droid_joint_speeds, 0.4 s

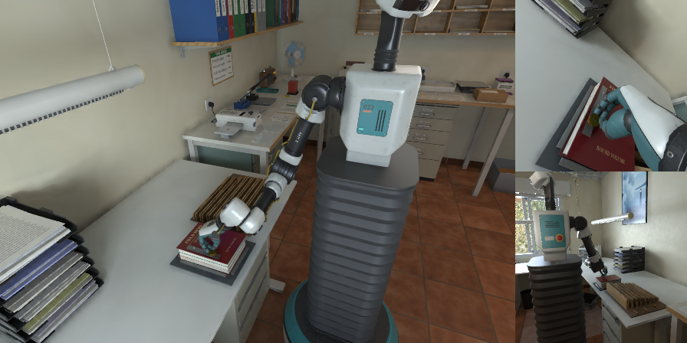R joints -4 21 92 -17 -88 90, 341 -462 96, 1 -1 -100, 3 -100 1, 0, tips 7 46 119, 23 58 125, 6 56 122, -10 43 56, -22 42 51. Torso joints 439. Base. Camera 940 27 864, -77 -37 -51, -42 91 -4

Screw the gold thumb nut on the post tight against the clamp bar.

[0.45, -0.08, -0.49, 0.08, -0.64, 0.94, 0.99, -0.002, 0.003, 0.000, -0.002, -0.005, 0.000, 0.001, -0.007, -0.001, 0.000, 0.000, 0.000, 0.000, 0.000, 0.000, 0.000, 0.000, 0.000, 0.000]
